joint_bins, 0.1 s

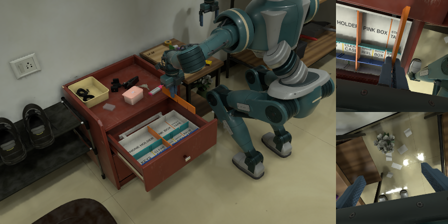R joints 91 16 -98 53 -84 85 -143, 604 -130 598, -1 0 -100, -1 -100 0, 110. L joints 73 116 -102 135 75 -65 26, 195 433 519, 0 -1 -100, 8 -100 1, 4. Torso joints 51. Base. Camera -805 1071 1386, 66 -40 -64, -56 -83 -7

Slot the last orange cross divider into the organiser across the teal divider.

128 128 128 128 128 128 128 255 127 118 110 118 114 145 135 0 128 128 128 128
